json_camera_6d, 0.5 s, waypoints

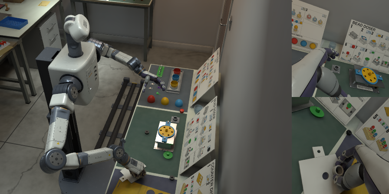R -49 425 1640, -2 76 64, 99 8 -7, 21, tips 15 27 124, 24 63 125, 7 63 125, -10 40 60, -21 39 54. L 51 -43 1905, 13 97 -22, -98 10 -15, 96, tips 15 19 120, 21 -113 120, 4 -113 121, -13 -113 118, -28 -111 98. Base. Camera 1405, 2 -76 -64
{"right": {"position": [-0.049, 0.425, 1.640], "rotation": [0.106, -0.639, 0.762, 0.994, 0.080, -0.071], "gripper": 0.021, "thumb": [0.015, 0.027, 0.124], "index": [0.024, 0.063, 0.125], "middle": [0.007, 0.063, 0.125], "ring": [-0.010, 0.040, 0.060], "little": [-0.021, 0.039, 0.054]}, "left": {"position": [0.051, -0.043, 1.905], "rotation": [0.119, -0.241, -0.963, -0.984, 0.102, -0.147], "gripper": 0.096, "thumb": [0.015, 0.019, 0.120], "index": [0.021, -0.113, 0.120], "middle": [0.004, -0.113, 0.121], "ring": [-0.013, -0.113, 0.118], "little": [-0.028, -0.111, 0.098]}, "base": [0.000, 0.000, 0.000]}

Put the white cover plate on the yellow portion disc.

{"right": {"position": [-0.016, 0.357, 1.635], "rotation": [-0.013, -0.650, 0.760, 1.000, 0.003, 0.021], "gripper": 0.006, "thumb": [0.016, 0.044, 0.119], "index": [0.023, 0.056, 0.123], "middle": [0.005, 0.055, 0.122], "ring": [-0.010, 0.042, 0.056], "little": [-0.021, 0.041, 0.051]}, "left": {"position": [0.052, -0.044, 1.905], "rotation": [0.119, -0.241, -0.963, -0.984, 0.101, -0.147], "gripper": 0.096, "thumb": [0.015, 0.019, 0.119], "index": [0.021, -0.113, 0.120], "middle": [0.004, -0.113, 0.121], "ring": [-0.013, -0.113, 0.118], "little": [-0.028, -0.111, 0.098]}, "base": [0.000, -0.001, 0.000]}
